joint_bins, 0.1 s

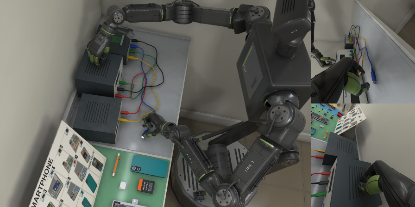R joints 67 30 -52 55 80 -64 -35, 657 -208 165, 5 4 -100, 68 73 6, 0, tips 14 37 124, 16 56 126, 6 43 74, -10 41 66, -21 39 59. L joints 42 42 -75 110 27 -35 -25, 463 54 41, 66 1 -75, 0 100 0, 17, tips 15 -24 124, 15 -69 125, 7 -44 74, -10 -40 66, -21 -39 60. Torso joints 461. Base. Camera 562 750 1345, -10 -53 -84, -100 5 8

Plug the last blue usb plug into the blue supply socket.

128 128 128 128 128 128 128 0 128 128 128 128 128 128 128 128 128 128 128 128 128 128 128 117 122 136 131 107 114 141 43 128 128 128 128 128 128 128 128 128 128 128 128 128 128 128 128 128 128 128
